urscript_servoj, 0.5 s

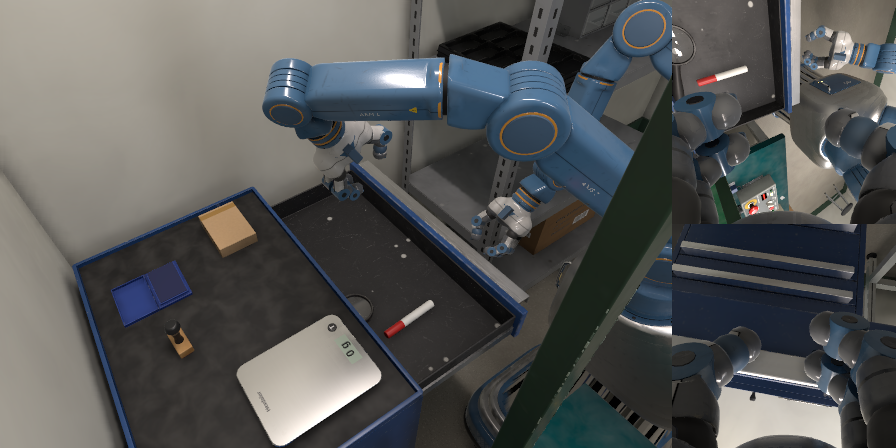R joints -25 63 0 121 -39 -25 -119, 351 165 61, 12 66 -74, -99 3 -13, 30, tips 0 -27 116, 15 26 118, -16 26 117. L joints 30 31 -19 52 18 108 48, 410 472 391, -3 -54 -84, 1 -84 54, 49, tips 0 37 108, 15 -35 110, -16 -35 110. Torso joints 143. Camera -116 837 902, 61 -35 -71, -54 -84 -6
servoj([-0.4396, 1.0975, 0.0078, 2.1187, -0.6761, -0.4416, -2.0775]) # right
rq_move(188) # right
set_thumb([0.000, -0.027, 0.116]) # right
set_index([0.015, 0.026, 0.118]) # right
set_middle([-0.016, 0.026, 0.117]) # right
servoj([0.5159, 0.5373, -0.3269, 0.9013, 0.3106, 1.8936, 0.8390]) # left
rq_move(145) # left
set_thumb([0.000, 0.037, 0.108]) # left
set_index([0.015, -0.035, 0.110]) # left
set_middle([-0.016, -0.035, 0.110]) # left
set_torso([0.143])

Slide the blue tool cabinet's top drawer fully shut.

servoj([-0.5840, 1.2017, 0.0363, 1.9422, -0.5700, -0.3713, -2.0243]) # right
rq_move(187) # right
set_index([0.015, 0.026, 0.117]) # right
set_middle([-0.015, 0.026, 0.118]) # right
servoj([0.5192, 0.5418, -0.3266, 0.8946, 0.3123, 1.8970, 0.8377]) # left
rq_move(144) # left
set_thumb([0.000, 0.037, 0.109]) # left
